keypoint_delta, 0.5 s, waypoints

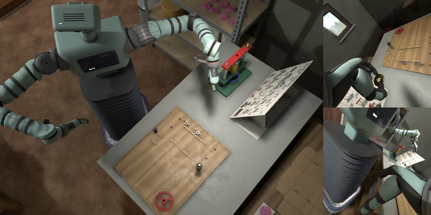R -503 1269 545, -8 96 26, 86 -7 51, 81, tips 13 -10 103, 18 89 104, 3 90 105. L 182 1190 709, 0 100 -1, -22 1 98, 14, tips 14 -20 91, 15 -57 92, 5 -37 54. Base. Camera 1447, -5 89 45, 100 6 0

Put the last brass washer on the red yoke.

R500500500 L569478602499499488498500517t500498499i501505498m500500500 B500500500
